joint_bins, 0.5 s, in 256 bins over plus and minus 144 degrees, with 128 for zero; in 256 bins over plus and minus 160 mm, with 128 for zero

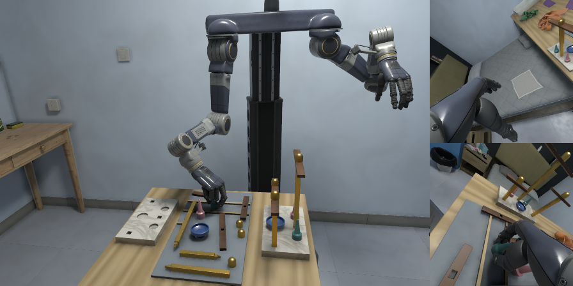R joints 37 14 -8 74 39 -88 -90, 429 -281 34, 0 0 -100, 50 87 0, 23, tips 15 27 124, 24 64 126, 6 66 125, -10 40 66, -21 39 59. L joints 92 60 -64 129 63 -94 20, 372 329 347, 0 0 -100, -100 0 0, 96, tips 15 12 123, 21 -106 124, 4 -106 125, -13 -107 122, -28 -104 102. Torso joints 667. Base. Camera 1386 -288 605, -94 2 -34, 4 100 -5

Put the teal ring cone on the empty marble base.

128 129 129 131 128 126 131 16 129 136 126 127 124 127 128 123 126 128 128 125 129 129 124 128 128 128 128 128 128 128 255 128 128 128 128 128 128 128 128 128 128 128 128 128 128 128 128 128 128 128
